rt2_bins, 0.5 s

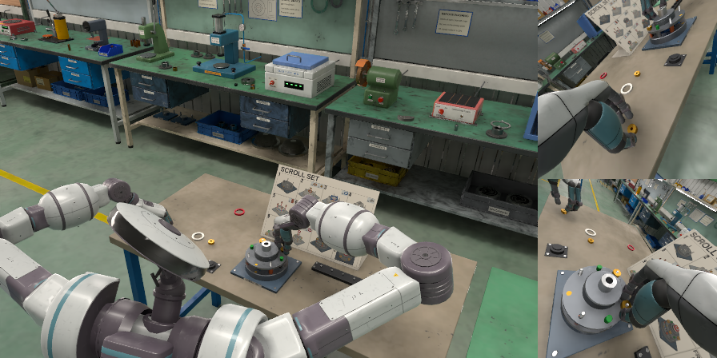R 713 -139 91, 0 1 -100, 79 61 0, 16, tips 21 40 154, 34 76 155, 9 77 155. L 702 372 43, 0 0 -100, -66 75 0, 31, tips 22 -32 153, 34 -83 154, 9 -83 154. Base. Camera -525 -457 1104, 83 25 -50, 29 -96 0

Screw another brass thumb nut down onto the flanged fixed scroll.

0 128 127 128 128 127 23 255 131 150 121 126 121 125 127 121 124 128 128 128 128 128 128 188 128 128 128 128 128 128 128 128 128 128 128 128
